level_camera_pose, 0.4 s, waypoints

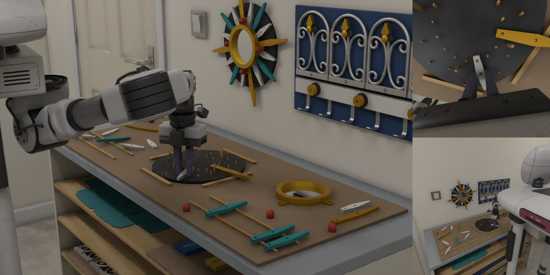R -70 537 1505, 0 100 0, 92 0 -39, 18. Base. Camera 569, -1 29 96, 100 3 0
R482634626500600500592500461018 B500500500

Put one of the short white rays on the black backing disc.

R482635626500600500592500461033
